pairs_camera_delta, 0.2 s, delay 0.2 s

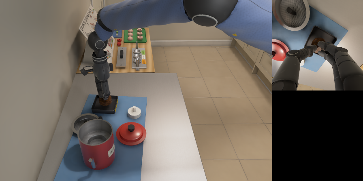R -144 18 1017, 1 79 61, -34 -57 75, 1, tips 0 -13 176, 15 9 178, -15 12 178. Camera 730, 0 -79 -61

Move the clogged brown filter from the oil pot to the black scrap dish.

position x=+1 y=+20 z=+16 rotation rx=+0.2 ry=-0.1 rz=+0.4 grip=-1 thumb thumb_x=+0 thumb_y=+3 thumb_z=-1 index index_x=+0 index_y=-3 index_z=-1 middle middle_x=+0 middle_y=-3 middle_z=+0
